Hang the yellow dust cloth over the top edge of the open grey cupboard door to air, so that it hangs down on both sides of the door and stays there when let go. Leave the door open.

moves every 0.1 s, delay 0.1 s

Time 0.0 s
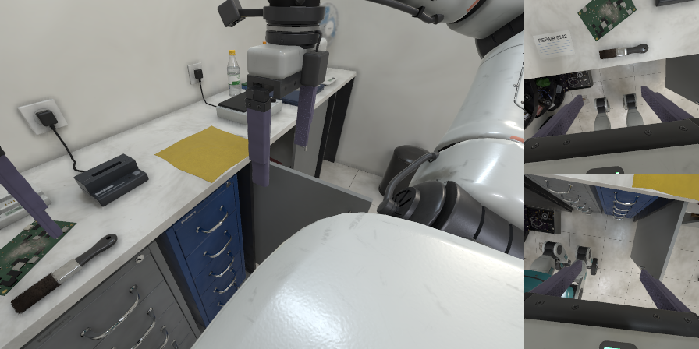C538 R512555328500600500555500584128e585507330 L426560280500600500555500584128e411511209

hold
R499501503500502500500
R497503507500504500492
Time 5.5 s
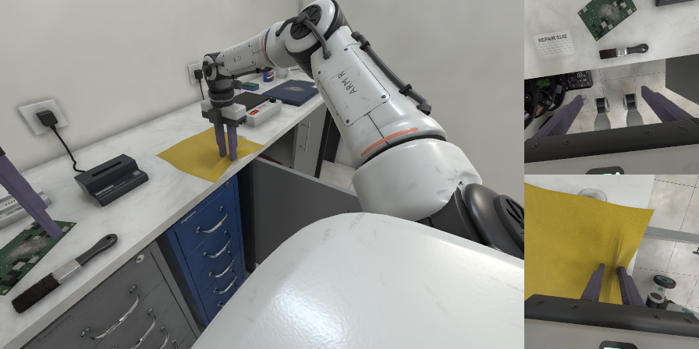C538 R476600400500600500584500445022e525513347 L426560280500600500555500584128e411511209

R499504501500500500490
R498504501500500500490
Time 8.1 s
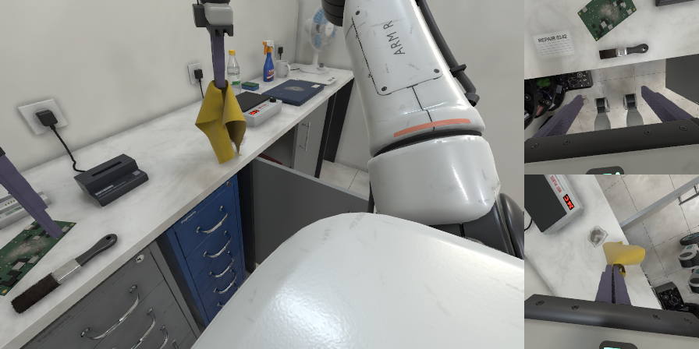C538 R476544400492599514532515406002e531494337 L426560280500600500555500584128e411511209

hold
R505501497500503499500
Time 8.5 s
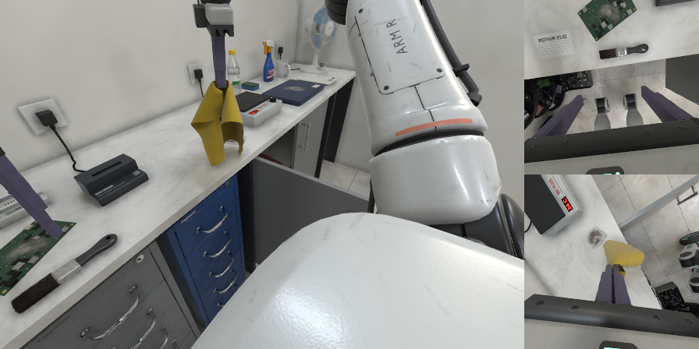C538 R478545399494599514528515405002e534493337 L426560280500600500555500584128e411511209

R527503484496513499500
R533504481495516498500
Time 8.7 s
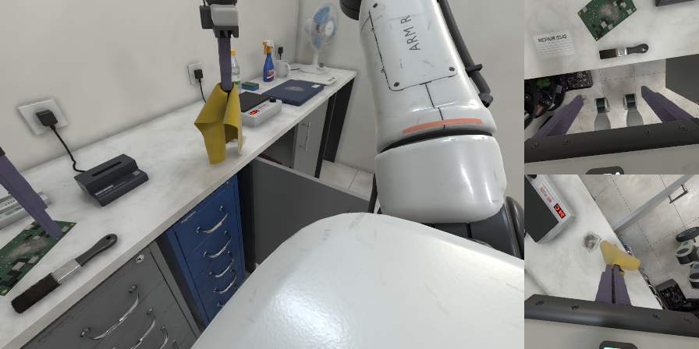C538 R484546395496599511519512402002e540492336 L426560280500600500555500584128e411511209

R535505479494517498500
R535508479494518499500
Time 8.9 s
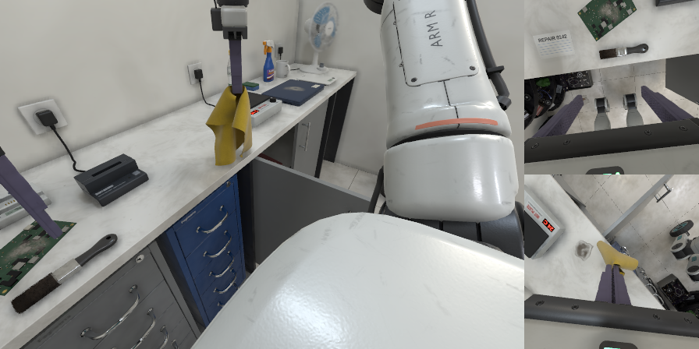C538 R489546392498600509509509401002e543491336 L426560280500600500555500584128e411511209

R535512479495518499500
R535520479495518499500
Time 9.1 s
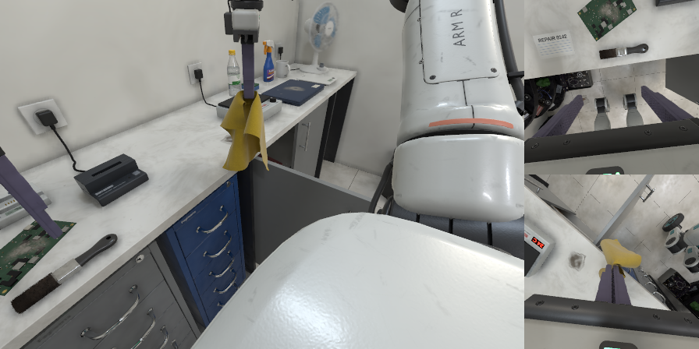C538 R497548387499600505495505400002e551491335 L426560280500600500555500584128e411511209

R533528479496517499500
R530536482497516500500
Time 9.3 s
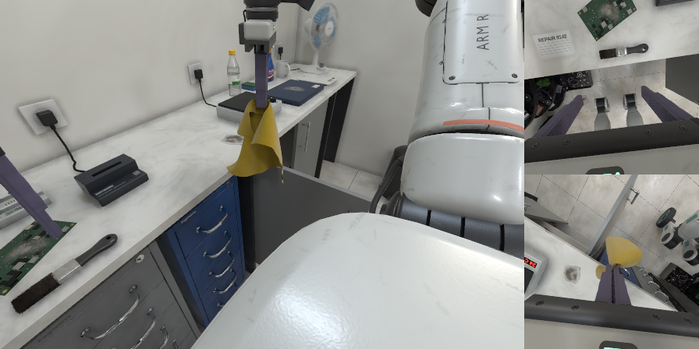C538 R505553383500600502482502402002e560492334 L426560280500600500555500584128e411511209

R526540484499515500500
R524543485499513499500
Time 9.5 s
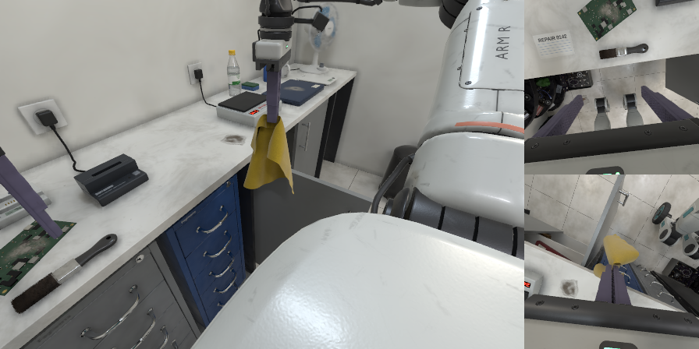C538 R511562379499600500470500405002e569496333 L426560280500600500555500584128e411511209

R523543485499512499500
R523543487500512500500
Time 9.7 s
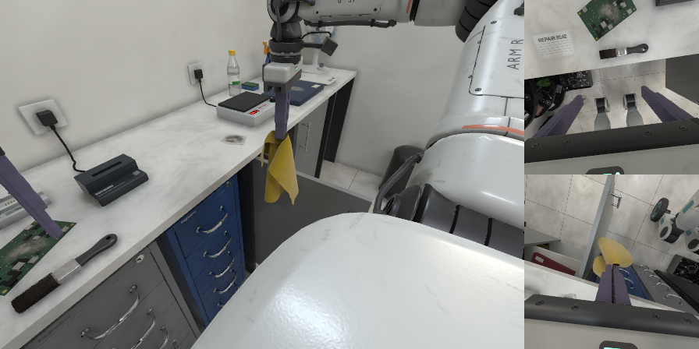C538 R516572375500600500461500408002e576500332 L426560280500600500555500584128e411511209

R524541492500512500500
R527534505500510499500
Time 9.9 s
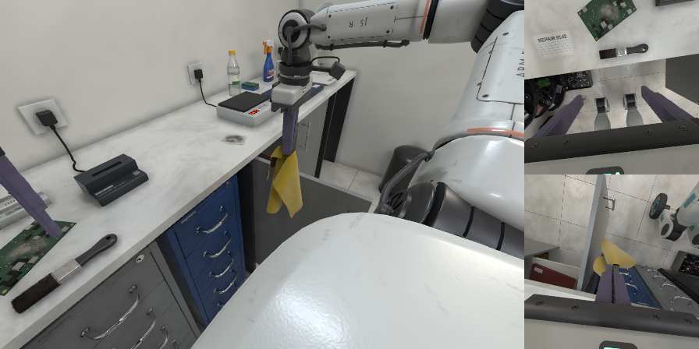C538 R521581373499600500453500412002e581503330 L426560280500600500555500584128e411511209

R529525518500507499500
R527515527
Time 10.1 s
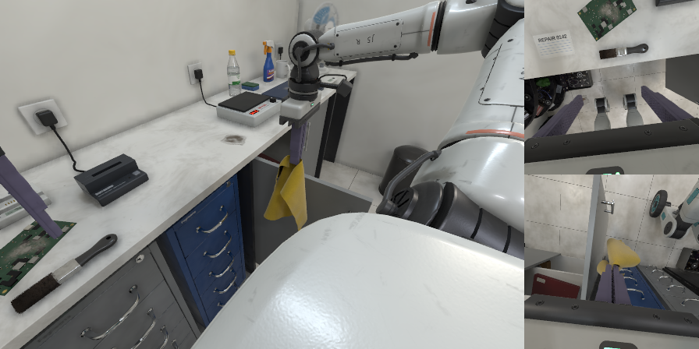C538 R527588375500600500447500415002e584505329 L426560280500600500555500584128e411511209

R524507533
R523505535500500500500
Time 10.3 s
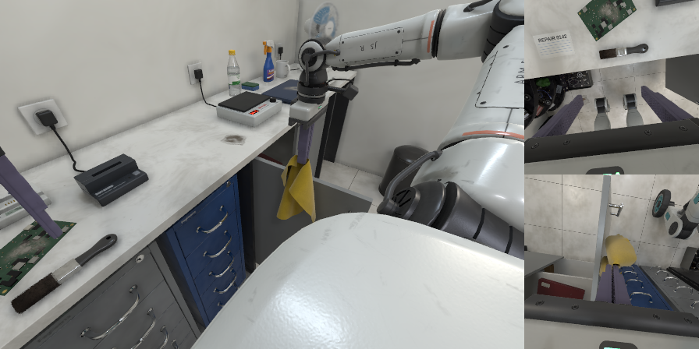C538 R534591383500600500445500416002e585508330 L426560280500600500555500584128e411511209

R523506534
R522511532
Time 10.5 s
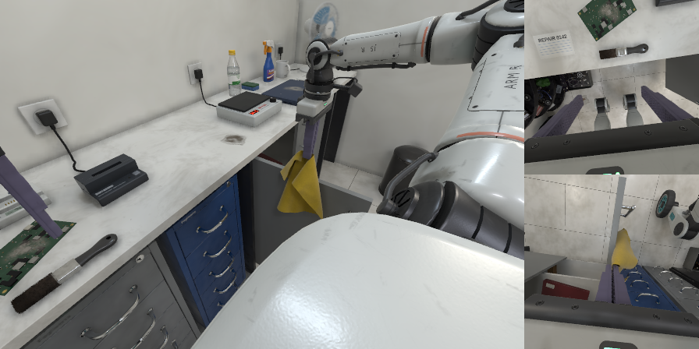C538 R538592389499600499445499416002e585510331 L426560280500600500555500584128e411511209

R519516530
R516524525
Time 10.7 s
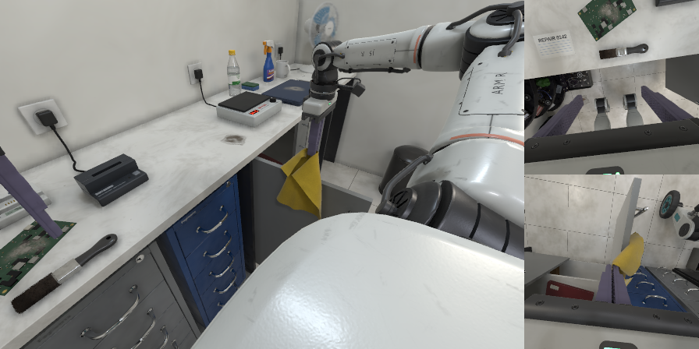C538 R543595396499600499445499416002e584513334 L426560280500600500555500584128e411511209

R512530520
R508533513
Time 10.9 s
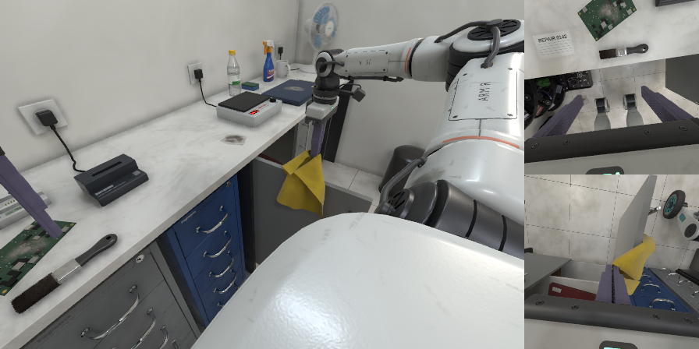C538 R546601401500600499445499416002e583518337 L426560280500600500555500584128e411511209

R503534506
R499533498
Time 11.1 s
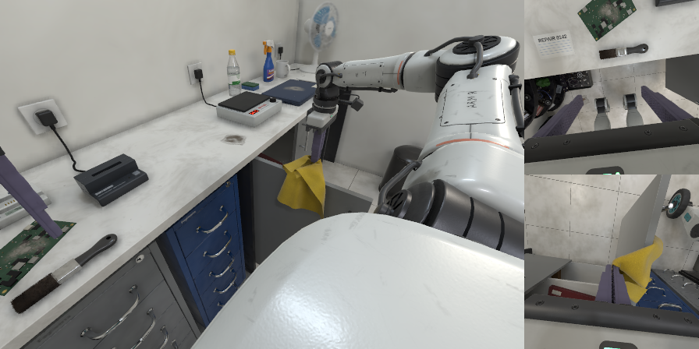C538 R547608403500600499445499416002e582523339 L426560280500600500555500584128e411511209

R496530494
R495523493
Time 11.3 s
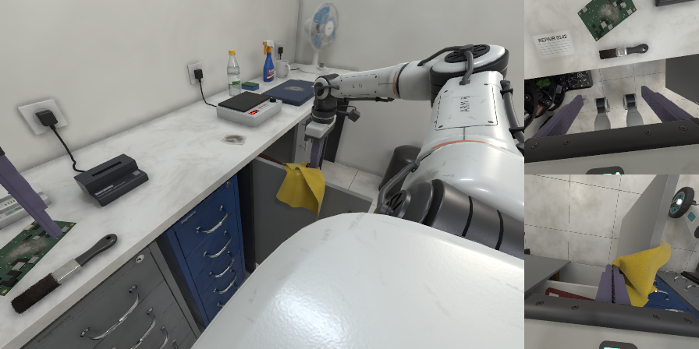C538 R547615403500600500445500416002e582525340 L426560280500600500555500584128e411511209

R496517494
R498509496
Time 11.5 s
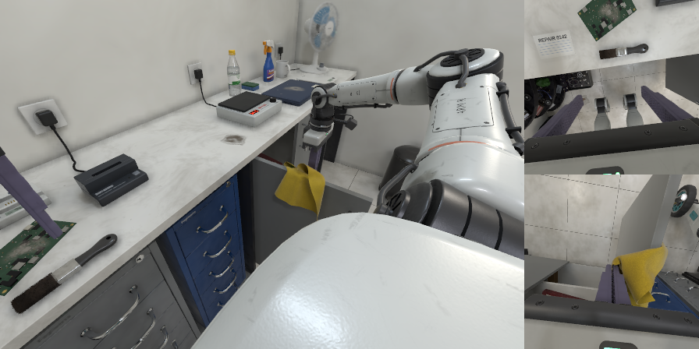C538 R546620401500600500445500416002e582527340 L426560280500600500555500584128e411511209

hold
R500500500
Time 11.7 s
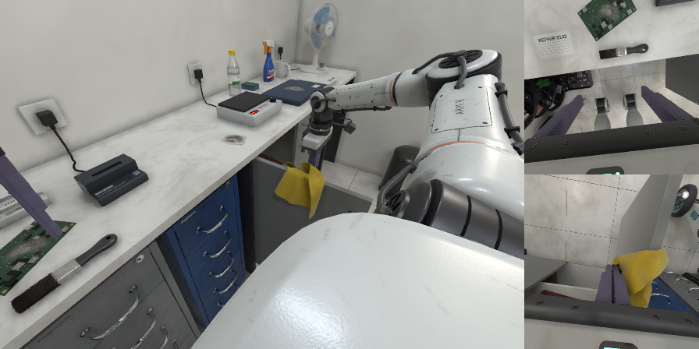C538 R546622400500600500445500416002e581527340 L426560280500600500555500584128e411511209

hold
hold
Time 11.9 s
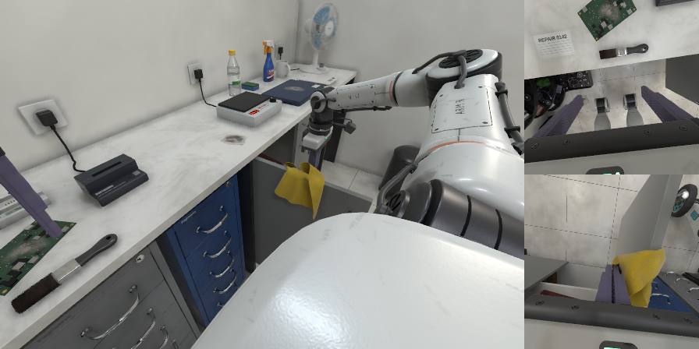C538 R546621400500600500445500416002e582527340 L426560280500600500555500584128e411511209

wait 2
R500500500500500500540
R500500500500500500540
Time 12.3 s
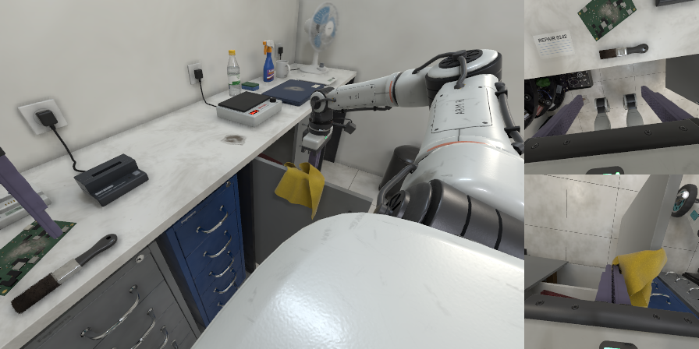C538 R546621400500600500445500416002e582527340 L426560280500600500555500584128e411511209

R500500500500500500540
R500500500500500500539
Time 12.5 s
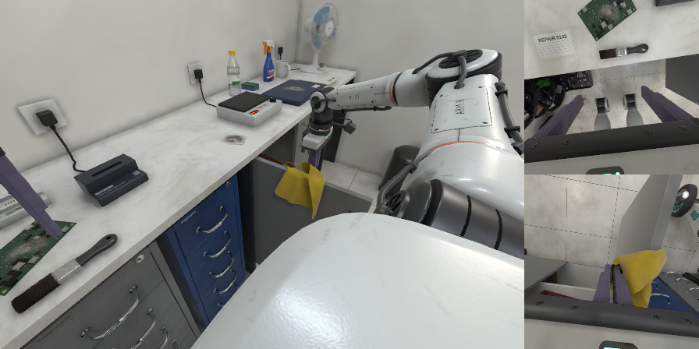C538 R546622400500600500445500416017e582527340 L426560280500600500555500584128e411511209

hold
hold
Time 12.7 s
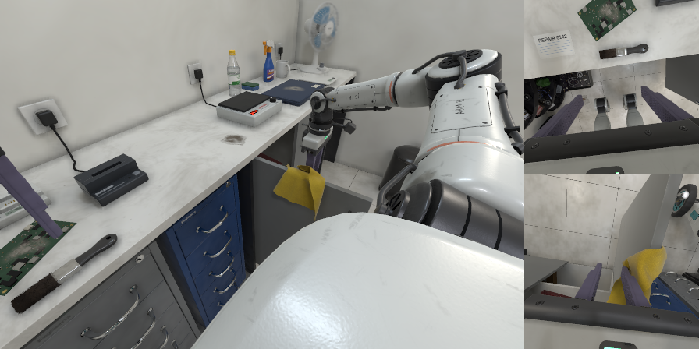C538 R546622400500600500445500416042e582527340 L426560280500600500555500584128e411511209

R501497501500500500504
R502492504
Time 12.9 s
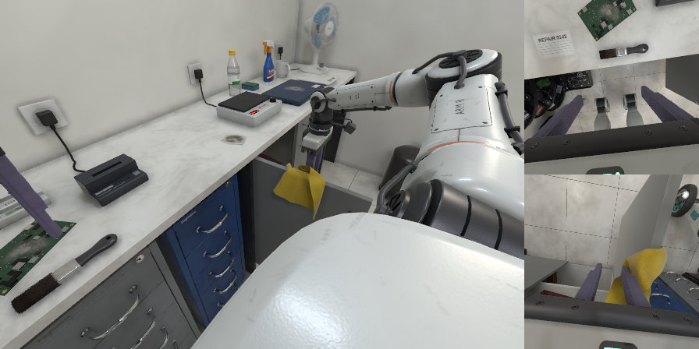C538 R546621400500600500445500416046e582527340 L426560280500600500555500584128e411511209

R504485507500500500503
R506476510
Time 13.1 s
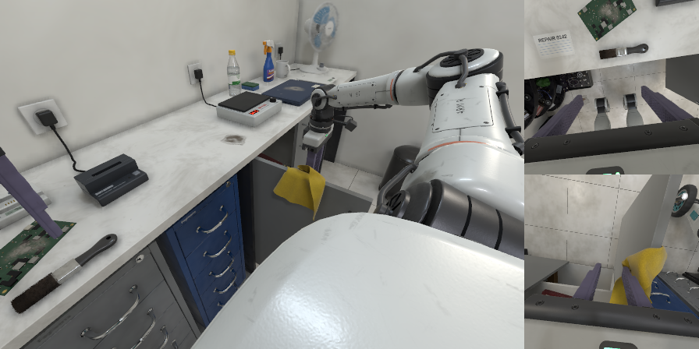C538 R546619402500600500445500416049e582527340 L426560280500600500555500584128e411511209

R508468511500500500508
R507463510
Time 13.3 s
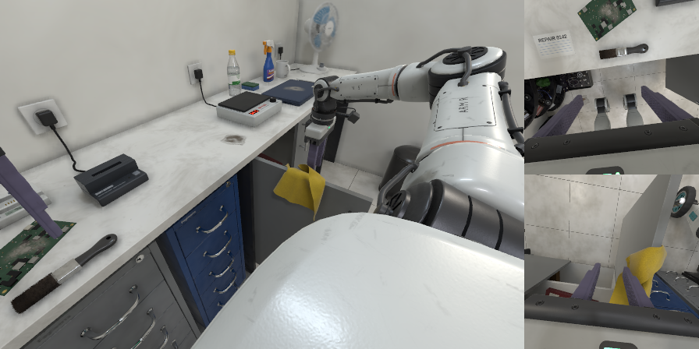C538 R548613404500600500445500416057e582526340 L426560280500600500555500584128e411511209

R505459508500500500515
R503455504
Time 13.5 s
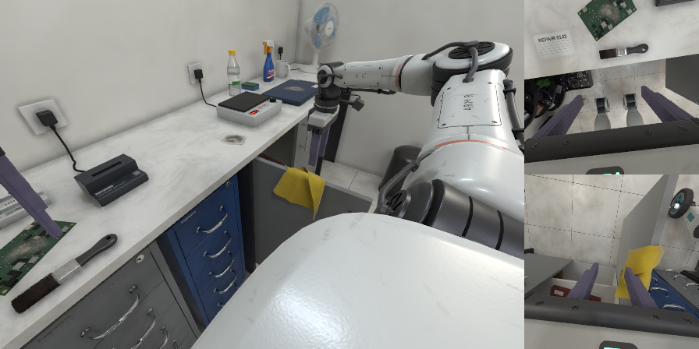C538 R549604406500600500445500416068e582524339 L426560280500600500555500584128e411511209

R501454501500500499513
R500457499
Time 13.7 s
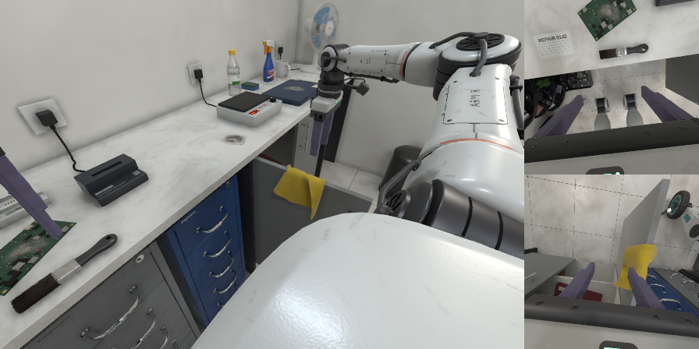C538 R550594407500600500445500416083e582522339 L426560280500600500555500584128e411511209

R499464499500500500505
R499474499
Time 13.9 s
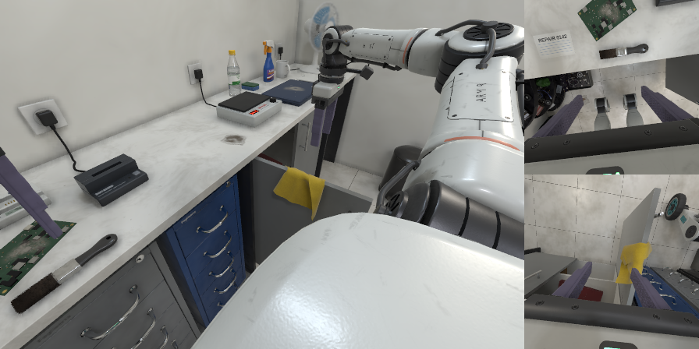C538 R550585407500600500445500416090e581519338 L426560280500600500555500584128e411511209

R500485499
R500494500
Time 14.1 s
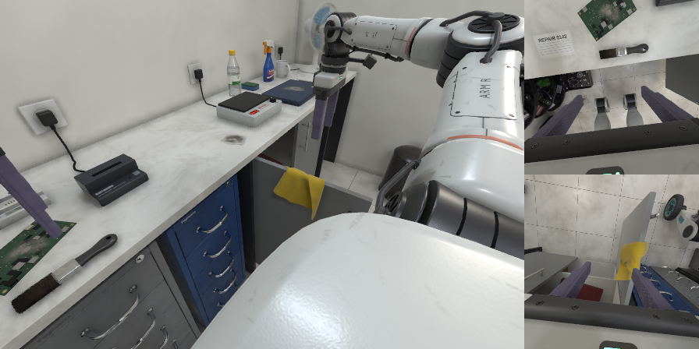C538 R549580406500600500445500416090e580516338 L426560280500600500555500584128e411511209

hold
hold
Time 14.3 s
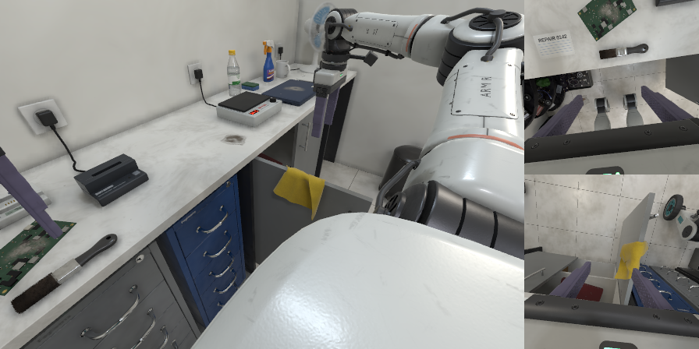C538 R549579406500600500445500416090e580516338 L426560280500600500555500584128e411511209

hold
hold
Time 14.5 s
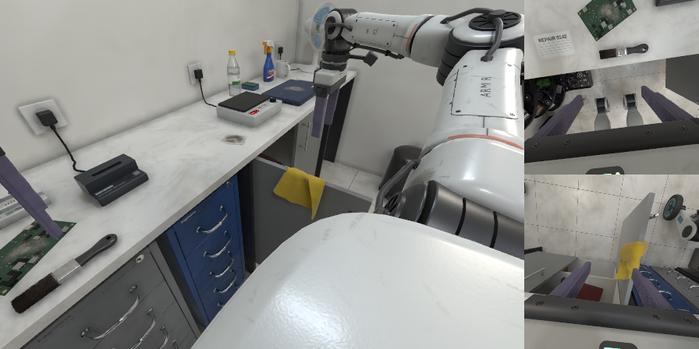C538 R549579406500600500445500416090e580516338 L426560280500600500555500584128e411511209

hold
R500500500
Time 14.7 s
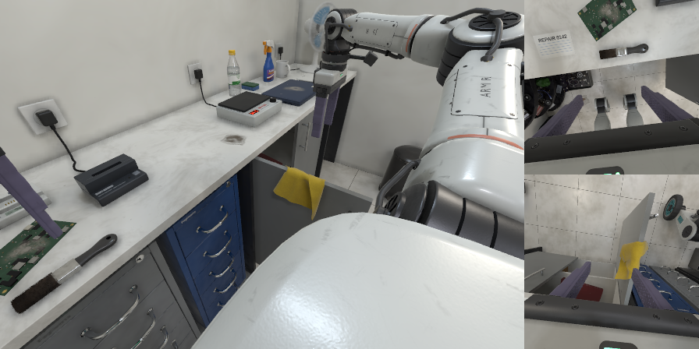C538 R549579406500600500445500416090e580516338 L426560280500600500555500584128e411511209

hold
hold
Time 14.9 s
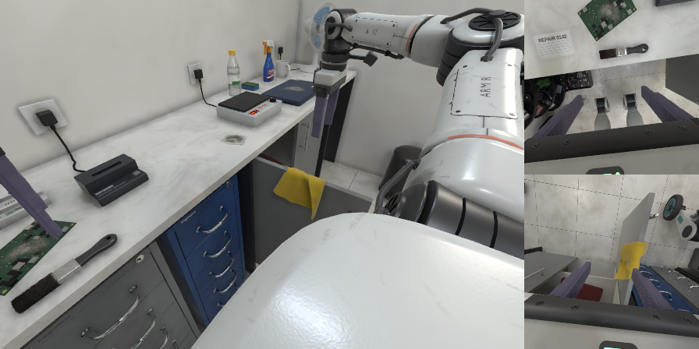C538 R549579406500600500445500416090e580516338 L426560280500600500555500584128e411511209

done
